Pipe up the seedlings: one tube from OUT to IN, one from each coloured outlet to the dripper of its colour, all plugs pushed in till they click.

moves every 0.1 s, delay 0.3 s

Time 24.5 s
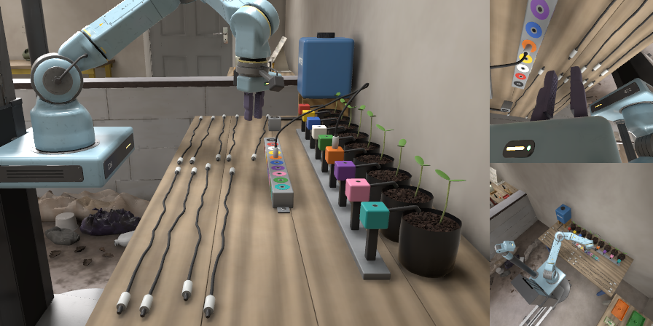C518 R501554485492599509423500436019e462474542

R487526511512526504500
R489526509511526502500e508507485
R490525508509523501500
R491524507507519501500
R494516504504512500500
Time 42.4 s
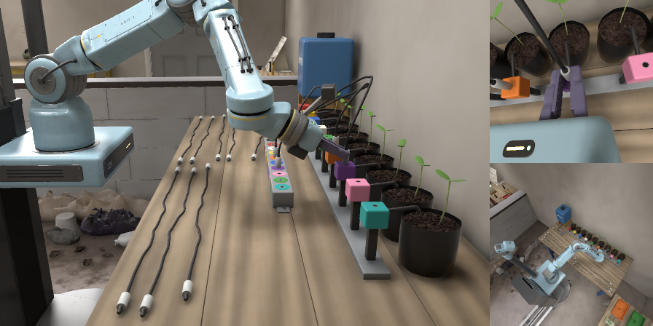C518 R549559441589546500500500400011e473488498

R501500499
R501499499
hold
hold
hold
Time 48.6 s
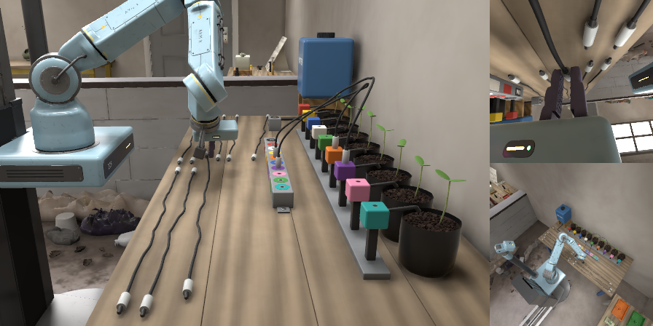C518 R475577503487590541404500471011e465476540

R516490485491473494500e497504517
R517492483490475492500
R518493483490475489500
R518493484490477487500
R519493483490478485500
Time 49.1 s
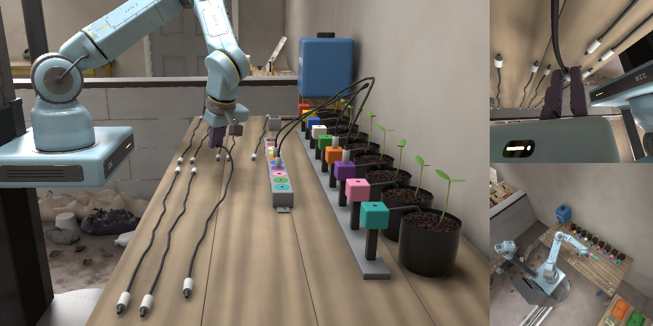C518 R483571496482597517431500428011e462477548

R520493483490479482500e493495508
R519493484491481480500
R517493485492483479500
R516494486493485479500
R517494486494487478500e496488486
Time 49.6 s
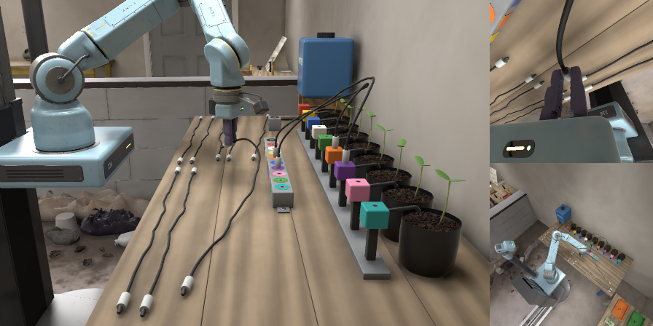C518 R492567488505600498462500408011e460476552

R516494487495489477500e500492483
R515495487496490476500e502491475
R514497486497491475500e503490465
R513499486498492475500e506495460
R511502486498493475500e514506461
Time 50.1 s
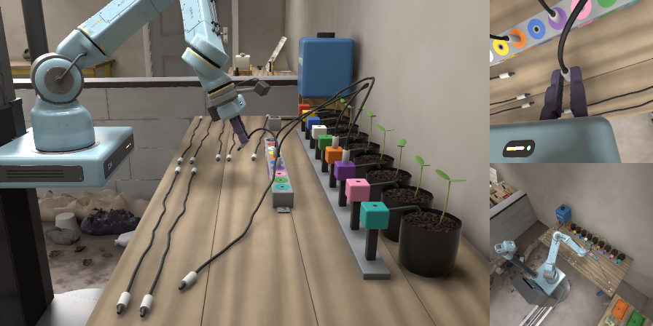C518 R502564480550586494488500401011e458469543

R509505486499494475500
R506509486499496477500
R504510486499497481500
R502506492499498489500
R501502497500499496500
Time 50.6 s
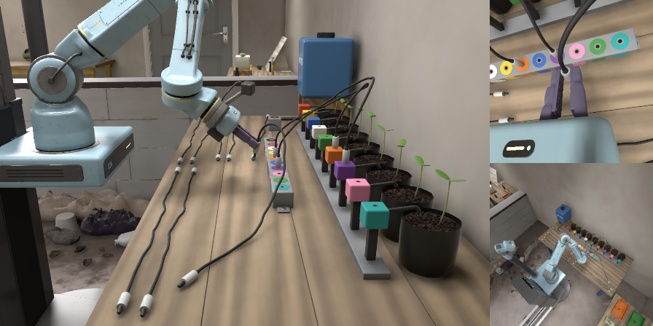C518 R508566472583556498498500400011e465473522

hold
hold
hold
hold
hold
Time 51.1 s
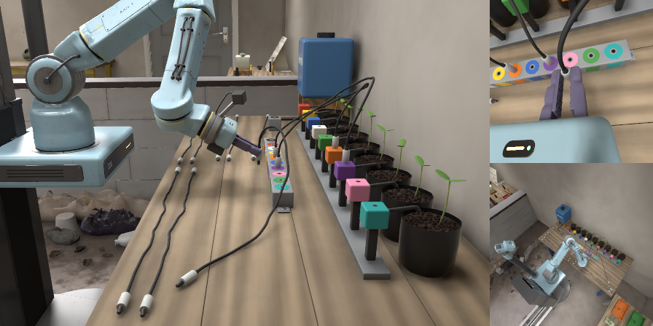C518 R508567470588547500500499400011e468476516

hold
hold
hold
hold
hold
